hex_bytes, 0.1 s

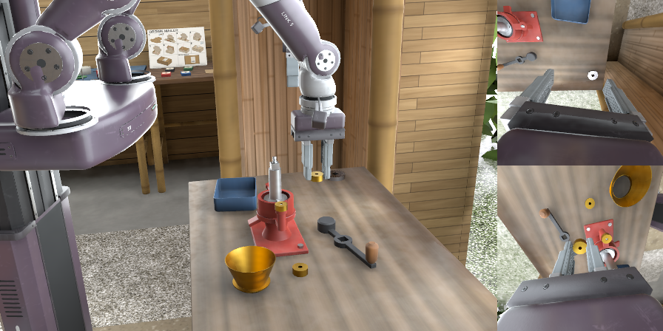R 118 355 910, -1 100 1, -100 -1 -9, 26. L 103 234 1272, 0 100 0, 8 0 100, 94. Base. Camera 552, -2 35 94, 100 5 0

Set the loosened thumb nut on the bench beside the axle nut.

8847A69078097FFA34C848017FB7FE800800800000800800800
